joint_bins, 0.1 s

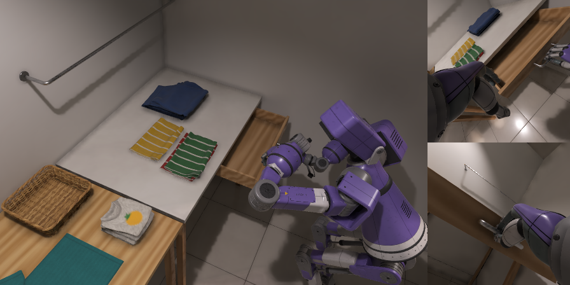R joints 74 61 -93 124 -67 -67 117, 498 -147 740, 82 17 -55, 54 11 84, 0, tips 15 43 122, 21 53 124, 5 51 123, -12 57 121. L joints 135 46 -81 138 75 -93 85, 420 84 905, -11 -1 -99, -99 10 11, 70, tips 15 -4 124, 21 -90 126, 4 -89 125, -12 -91 121. Torso joints 267. Base. Camera 60 1131 2032, 41 -60 -69, -80 -60 5

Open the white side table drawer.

127 129 128 129 127 127 128 0 128 128 128 128 128 128 128 128 128 128 128 128 128 128 128 128 128 128 128 185 128 128 128 128 128 128 128 128 128 128 128 128 128 128 128 128
